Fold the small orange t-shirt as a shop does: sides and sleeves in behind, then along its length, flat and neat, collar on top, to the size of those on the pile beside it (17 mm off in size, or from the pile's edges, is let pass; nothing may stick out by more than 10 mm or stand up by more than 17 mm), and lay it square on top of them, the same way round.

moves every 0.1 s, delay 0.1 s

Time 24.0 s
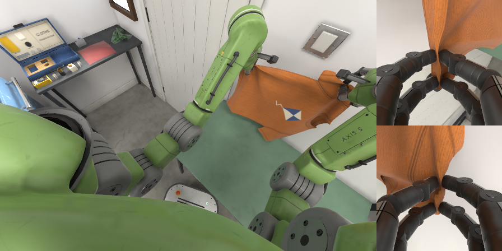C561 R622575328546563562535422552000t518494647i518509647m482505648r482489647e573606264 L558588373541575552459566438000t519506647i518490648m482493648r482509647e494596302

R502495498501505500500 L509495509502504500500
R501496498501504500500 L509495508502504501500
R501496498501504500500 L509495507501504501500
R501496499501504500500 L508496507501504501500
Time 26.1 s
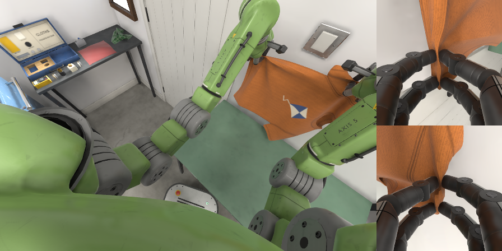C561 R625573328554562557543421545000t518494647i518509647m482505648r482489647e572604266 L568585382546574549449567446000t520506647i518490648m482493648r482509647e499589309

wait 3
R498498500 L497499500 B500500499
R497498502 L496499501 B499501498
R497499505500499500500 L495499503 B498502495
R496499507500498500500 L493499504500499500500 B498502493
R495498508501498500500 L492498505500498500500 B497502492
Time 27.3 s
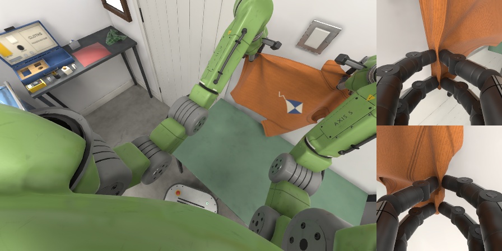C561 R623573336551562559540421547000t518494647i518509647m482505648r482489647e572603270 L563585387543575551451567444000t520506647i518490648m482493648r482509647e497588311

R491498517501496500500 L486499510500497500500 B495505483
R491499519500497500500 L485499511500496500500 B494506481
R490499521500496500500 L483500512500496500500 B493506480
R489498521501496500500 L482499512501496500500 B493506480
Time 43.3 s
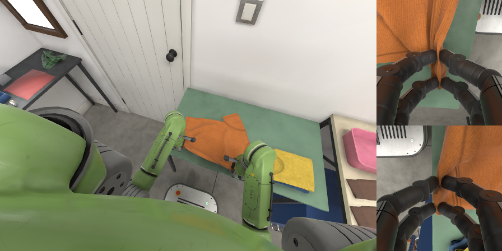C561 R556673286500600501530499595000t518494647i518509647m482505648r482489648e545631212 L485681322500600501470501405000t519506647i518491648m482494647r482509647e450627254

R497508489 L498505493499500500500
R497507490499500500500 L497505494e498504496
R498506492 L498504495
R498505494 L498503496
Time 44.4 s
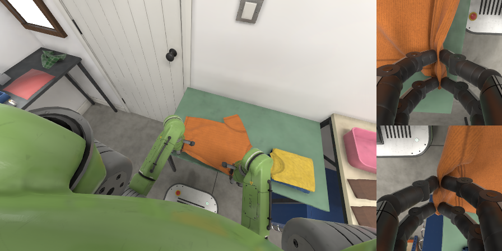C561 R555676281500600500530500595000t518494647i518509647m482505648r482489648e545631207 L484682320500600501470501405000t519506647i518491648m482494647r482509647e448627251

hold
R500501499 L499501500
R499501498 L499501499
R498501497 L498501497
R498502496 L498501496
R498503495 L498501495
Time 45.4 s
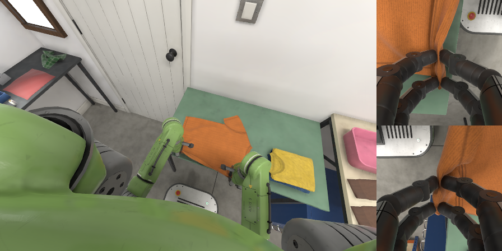C561 R553678279500600500530500595000t518494647i518509647m482505648r482489648e546631203 L482684317500600501470501405000t519506647i518491648m482494647r482509647e447627248

R498503496 L497502495
R498503496 L498502495
R498502496 L498501496
R498501497 L498501497
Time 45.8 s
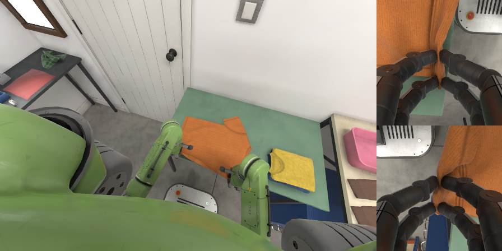C561 R552680277500600500530500595000t518494647i518509647m482505648r482489648e546630201 L481685315500600501470501405000t519506647i518491648m482494647r482509647e446627246

R499501498 L498501498
hold
hold
hold
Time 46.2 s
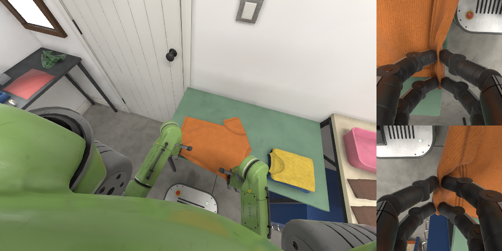C561 R552680276500600500530500595000t518494647i518509647m482505648r482489648e546630201 L481685314500600501470501405000t519506647i518491648m482494647r482509647e446627246

R500498501499500500500 L500499500499500501500
R500495502
R501493504499500501500 L500498500499500500500
R501492504 L500498500499500500500
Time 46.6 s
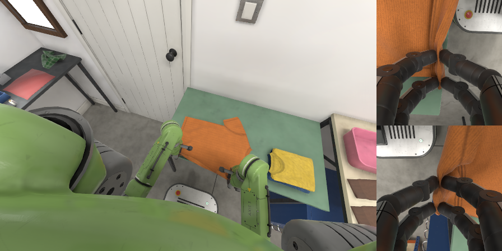C561 R552678277499600499530501595000t518494647i518509647m482505648r482489648e546630203 L481685314500600499470499405000t519506647i518491648m482494647r482509647e446627246

R501491505499500500500 L500498501499500500500
R501491506498500500500 L500497501498500500500
R502492508i500460472 L500497501498500501500
R502492509498500501500 L501498501498500501500
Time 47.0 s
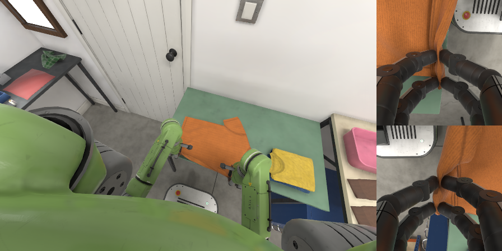C561 R552674280499600497530503595000t518494647i518509647m482505648r482489648e546630207 L481683315499600497470497405000t519506647i518491648m482494647r482509647e447627248

R503492509498500501500 L501498501
R503492510498500500500 L500497501498500501500
R503493513497500500500 L500497502497500501500
R504494515497500501500 L500498502497500501500
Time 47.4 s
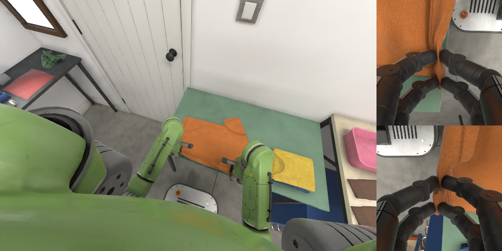C561 R554671285498600493530507595000t518494647i518509647m482505648r482489648e546628215 L481682315498600494470494405000t519506647i518491648m482494647r482509647e448626250

R505494516497500502500 L501498503496500501500
R505495517497500501500 L501497503496500501500
R505496518497500501500 L501498503497500501500
R505497518497500501500 L501499503497500501500
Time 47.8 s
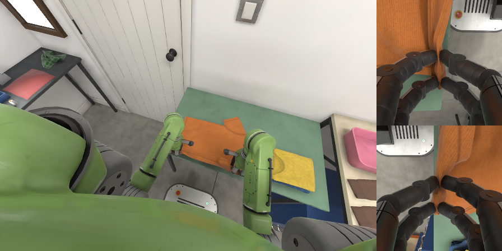C561 R556669292496599488530512595000t518494647i518509647m482505648r482489648e547625225 L481682316496599489470488405000t519506647i518491648m482494647r482509647e450625254

R505499518497500501500 L501499504496500501500
R506502518497500501500 L501500504497500501500
R506505518497500501500 L501501503497500501500
R505507517498500500500 L501501503497500501500
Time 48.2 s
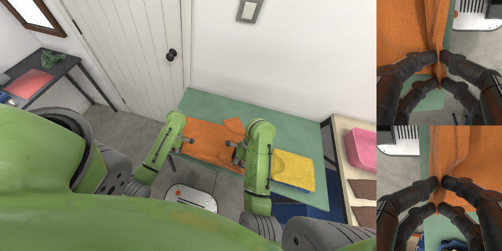C561 R558670300494598483529518594000t518494647i518509647m482505648r482489648e549624236 L482682318495599484470483406000t519506647i518491648m482494647r482509647e452625258

R505508515498500500500 L501501503497500501500
R504509513498500501500 L501501503
R504509511498500501500m500459469 L501501502498500500500
R503508509 L501501501498500501500
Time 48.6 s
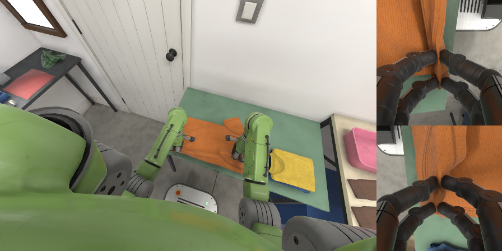C561 R560674306494598479529522593000t518494647i518509647m482504648r482488648e550625244 L482683319494598480471479407000t519506647i518491648m482494647r482509647e454624262

R503509508499500500500 L500501502498500501500
R503509507499500501500 L500502502
R502509505 L500502501499500500500
R502509504499500500500 L500502500498500500500
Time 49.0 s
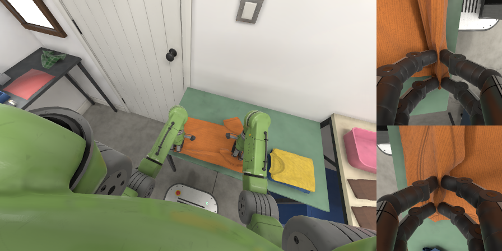C561 R562679309492597477529524593000t518494647i518509647m482504648r482488648e551627248 L483683320493597478471477407000t519506647i518491648m482494647r482509647e455624264

R502509504499500500500 L500501501
R501508503 L501502501499500501500
R501506502500500500500
R501505501499500500500 L500501500499500500500
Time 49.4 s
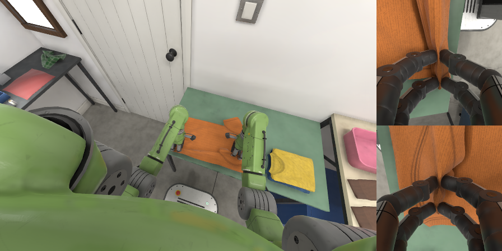C561 R562682311492597476529525592000t518494647i518509647m482504648r482488648e552629251 L483684321492597476471475408000t519506647i518491648m482494647r482509647e456624265

R501503500
hold
hold
hold
hold
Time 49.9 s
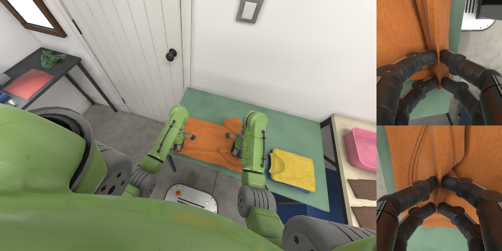C561 R563683311492597475529526592000t518494647i518509647m482504648r482488648e552629252 L483685321492597475471474408000t519506647i518491648m482494647r482509647e456624266

R500500500501500500500t501529481i500461473m500460470r500541472 L500500500501500500500i500541471m500540471
R500500501502500500500t501518488i500473483m500473481r500530482 L500500501502500500500t499482489i500529482m500527482r500472483
R500500502503500499500t501495497i500499496m500501495r500504495 L501499502503501499500t499505497i500502495m500500495r500498495
R501500502503500499500t501479499i500519500m500523499r500484499e499500498 L501499502503501499500t499522499i500482499m500479499r500518499
R501499502503500499500t500477500i500524501m500526500r500480500e500499498 L500500501502500499500t499524500i500477500m500475500r500522500
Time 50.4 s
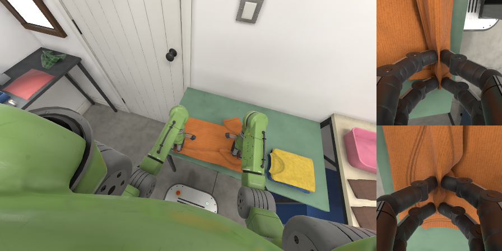C561 R563684312493597478529523593003t518490645i518508645m482507645r482489646e552630251 L483685322493597479470477407002t519509645i518491645m482492645r482510645e455625265

R501499502t500481501m500524501r500480501e500500498 L500499502502500499500t500520501i500478501m500476501r500521501
R500500502502500499500t500494500i500509500m500510500r500491500e500501498 L501499502503500499500t500507501i500490501m500490501r500509501
R500500502503500499500i500502500m500502500r500498500 L501499502503500499500t500500501i500498500m500498500r500502500
R500500502503500499500 L500500501503500499500t500498500
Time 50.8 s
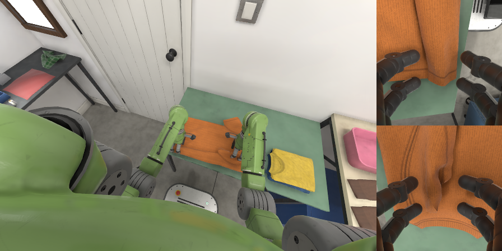C561 R563683314494598481530519594046t519469646i518530646m482531646r482469646e552630250 L484684323494598482470481406047t518532647i518469647m482468646r482531647e455625264

R501500502503500499500 L500500501
R501500501 L501499502502500500500m500501500
R501499502503500500500 L501499502503500500500
R501499502503500499500 L501500502503500499500
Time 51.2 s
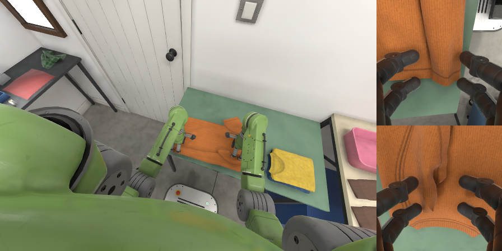C561 R564684315495599485530516594045t519469646i518530646m482530646r482470647e552631249 L484684324495599485470485406044t518530646i518470646m482469646r482530646e455626263

R501500501502500499500 L501500502503500499500
R500500502503500499500 L500499502503500499500
R500500502 L500499501502500499500
hold
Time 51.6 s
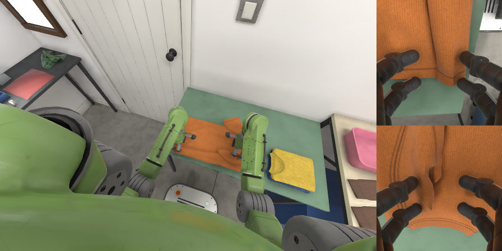C561 R564684316497599489530511595045t519469646i518530646m482530646r482470647e551632248 L484684325496599489470489405044t518530646i518470646m482470646r482530646e454627262

R500499500501500500500 L500500500501500500500
hold
hold
hold
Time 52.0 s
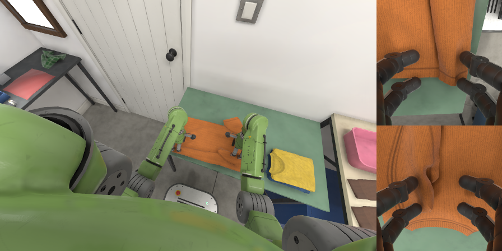C561 R564684317497599490530510595045t519469646i518530646m482530646r482470647e551632248 L484685326497599490470490405044t518530646i518470646m482470646r482530646e454627262

hold
L500499498
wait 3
R500500498t500504500i500495500m500496500r500505500 L499500498t500495500i500505500m500504500r500495500
R499500497501500499500 L499501496501500499500
R499500497502500499500t500504500i500495500m500496500r500505500 L499501496502500499500t500495500i500505500m500504500
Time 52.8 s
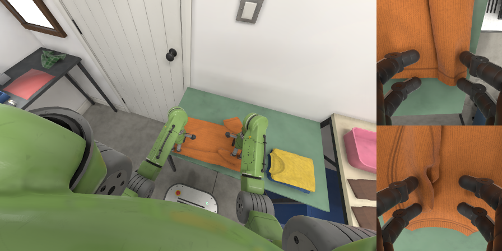C561 R564684316497599490530510595040t519472646i518528646m482528646r482472647e551632247 L484684325497599491470490405039t518527646i518472646m482472646r482528646e454627261

R499500496502500500500t500504500i500495500m500496500r500505500 L499501496t500495500i500505500m500504500r500496500
R499500496502500500500t500504500i500495500m500496500r500505500 L499501496502500500500t500495500i500505500m500504500r500496500
R499500497502500499500t500504500i500495500m500496500r500505500 L499501497502500499500t500495500i500505500m500504500r500496500
R499500497502500499500t500504500i500495500m500496500r500505500 L499500497502500499500t500495500i500505500m500504500r500496500
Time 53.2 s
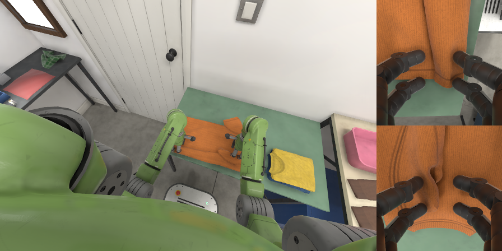C561 R564684315498600493530507595029t519477646i518522646m482524646r482478647e551633244 L484685324498600493470493405027t518521646i518478646m482476646r482523646e452628258

R499501497t500504500i500495500m500496500r500505500 L499501496t500495500i500505500m500504500r500496500
R499500497502500500500t500504500i500495500m500496500r500505500 L499501496502500500500t500495500i500505500m500504500r500496500
R499500497t500504500i500495500m500496500r500505500 L498501496502500500500t500495500i500505500m500504500r500496500
R499500496502500499500t500504500i500495500m500496500r500505500 L499501496502500499500t500495500i500505500m500504500r500496500
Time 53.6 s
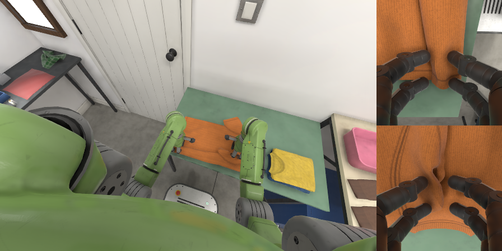C561 R563684314498600496530505595018t519482646i518516646m482519646r482484647e550634242 L484686323498600496470496405015t518514646i518484646m482481646r482519646e451628256

R499500496t500504500i500495500m500496500r500505500 L499500496502500499500t500495500i500505500m500504500r500496500
R499500496502500499500t500504500i500495500m500496500r500505500 L499500496t500495500i500505500m500504500r500496500
R499500497t500504500i500495500m500496500r500505500 L499501496502500500500t500495500i500505500m500504500r500496500
R499500497502500500500t500504500i500495500m500496500r500505500 L498502496502500499500t500495500i500505500m500504500r500496500
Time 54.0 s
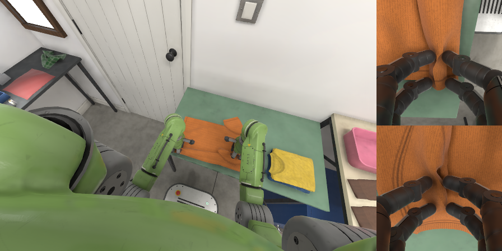C561 R563685313500600498530502595008t519487646i518511647m482514646r482490647e550635239 L483686322499600498470498405004t518508647i518489647m482486646r482514646e450628253

R499500497t500504500i500495500m500496500r500505500 Lt500495500i500505500m500504500r500496500
Rt500504500i500495500m500496500r500505500 L499500498501500500500t500494499i500506499m500504500r500496500
Rt500505500i500494500m500496500r500505500 Lt500494499i500508499m500504500r500495500
Rt500506500i500493499m500496500r500506500 Lt500497499i500504498m500504500r500495500
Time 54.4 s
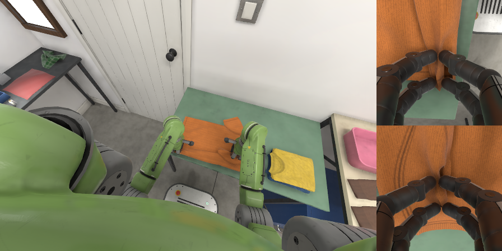C561 R563685313499600500530500595002t519490647i518507648m482510646r482495647e549635238 L483687321500600500470500405000t518506648i518490648m482490646r482510646e449628252

Rt500507499m500495500 Li500504498m500504500r500495500
Rt500502499i500496498m500495500 Lm500505500r500494500
R500498499t500502498m500493499 Lm500506499r500493499
R500495499m500492499 Lm500507499r500492499
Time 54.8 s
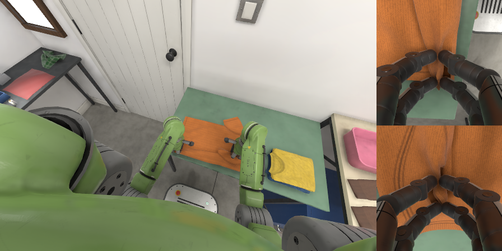C561 R563685313499600500530500595001t519490648i518507649m482509648r482496649e549635238 L483687321500600500470500405000t518506648i518489648m482491648r482507648e449628252

R500493500t500504498i500495498m500493498 Lt500494497i500509496m500508496r500491496
R500492501t500513494i500482491m500483491r500518490 Lt500483491i500524488m500524487r500476486
R500491502t500523488i500468481m500470481r500532479 Lt500474484i500537477m500537476r500463475
R500490503t500531481i500459469m500461470r500542467 Lt500470481i500542471m500542470r500459469
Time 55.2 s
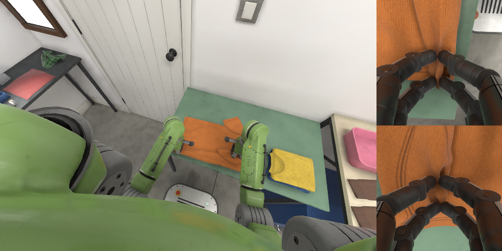C561 R563682313499600500530500595000t519490647i518507648m482507648r482496648e550634239 L483687321500600500470500405000t518505647i518490648m482491648r482506648e449628252

R501491505m500461471r500541468
R502492507i500459470
R503493508m500462472
R503495509
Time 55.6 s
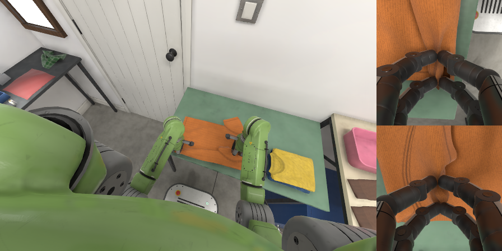C561 R564678316499600500530500595000t519491647i518506648m482506647r482497648e550633243 L483687321500600500470500405000t518504647i518490647m482491648r482506648e449628252

R502496509
R502497508
R501497506
hold
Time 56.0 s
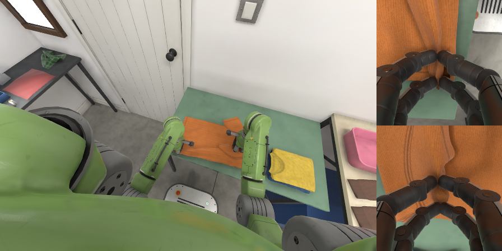C561 R565677320499600500530501595000t519491647i518506648m482506647r482497648e551632247 L483687321500600500470500405000t518504647i518490647m482491648r482506648e449628252

hold
hold
hold
R500500499
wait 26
R500498499 L500497499
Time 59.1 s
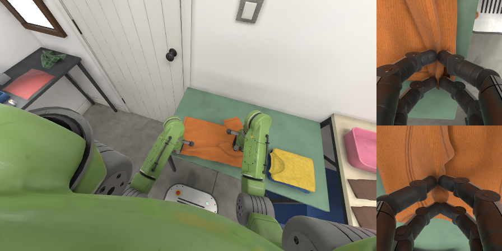C561 R565677320499600500530500595000t518491647i518506648m482506647r482497648e551632247 L483687321500600500470500405000t518504647i518490647m482491648r482506648e449628252

R500496499 L500495500
R500495500 L500494501
R500495500 L500494501
R501495501 L500493502
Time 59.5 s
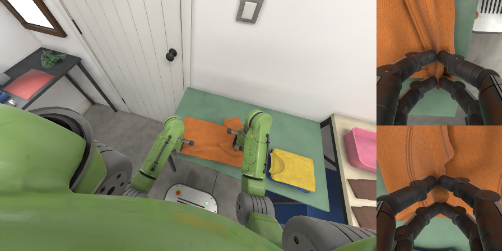C561 R565675321499600500530500595000t518491647i518506648m482506647r482497648e551631247 L483684321500600500470500405000t518504647i518490647m482491648r482506648e449628252

R501494502 L501492503
R501494503 L501493504
R501495503 L501494505
R501496504 L502495507
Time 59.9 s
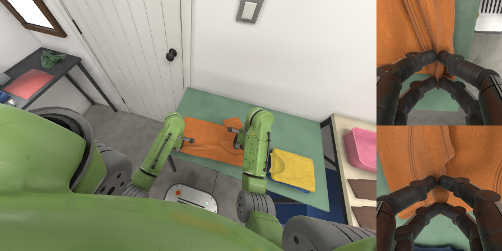C561 R565673322499600500530500595000t518491647i518506648m482506647r482497648e552630249 L483682323500600500470500405000t518504647i518490647m482491648r482506648e450627254

R502496506 L503496509
R502496507 L503497510
R502497507 L503497510
R502497507 L503497510
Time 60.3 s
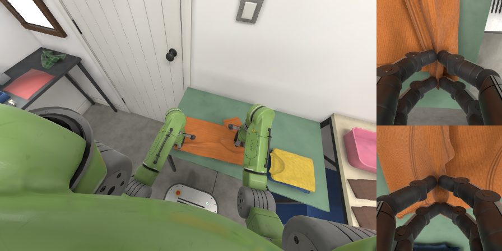C561 R566672325499600500530501595000t518491647i518506648m482506647r482497648e552629252 L485680328500600500470500405000t518504647i518490647m482491648r482506648e452627259

R503498507 L503498509
R502499506 L503499508
R501499505 L502499507
R501499503501500499500 L501499504
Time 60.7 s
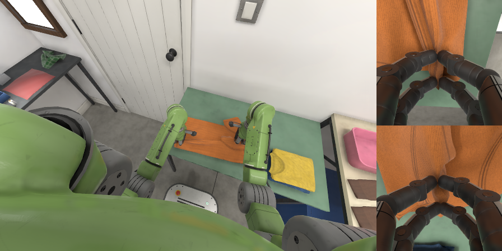C561 R567671328499600499530501595000t518491647i518506648m482506647r482497648e553629255 L486680332500600500470500405000t518504647i518490647m482491648r482506648e454627262

hold
hold
hold
hold
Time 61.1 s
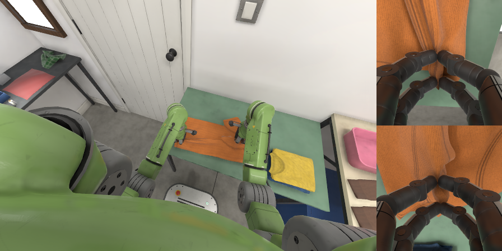C561 R567671328500600500530500595000t518491647i518506648m482506647r482497648e553629255 L486680332500600500470500405000t518504647i518490647m482491648r482506648e454627263

R500499499
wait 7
R500501499 L500500499
R500502499 L500501499
R499503499 L500502499
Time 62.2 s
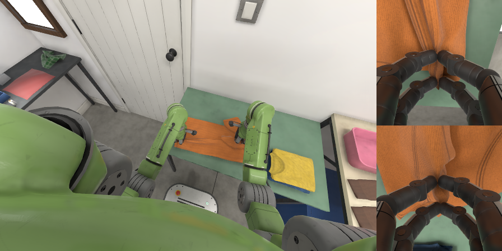C561 R567672328500600500530500595000t518491647i518506648m482506647r482497648e553629255 L486680332500600500470500405000t518504647i518490647m482491648r482506648e454627263

R499504499 L500502499
R499505498 L499502498
R500505497 L499503498
R499506497 L499503498
